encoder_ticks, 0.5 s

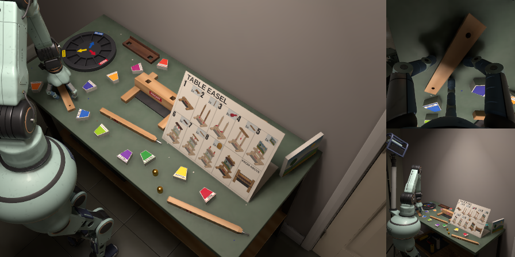R joints -40 36 129 -24 11 83, 278 243 16, 3 0 -100, 94 -34 2, 58, tips 0 -40 146, 30 19 145, -30 20 146. Torso joints 308. Base. Camera -185 -900 1304, 43 39 -81, 67 -75 0
1594,2456,3514,1779,2172,2987,58,0,-40,146,30,19,145,-30,20,146,308,0,0,2048

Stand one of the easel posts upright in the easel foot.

1597,2415,3528,1819,2192,2949,50,0,-34,146,28,16,146,-28,16,146,308,0,0,2048
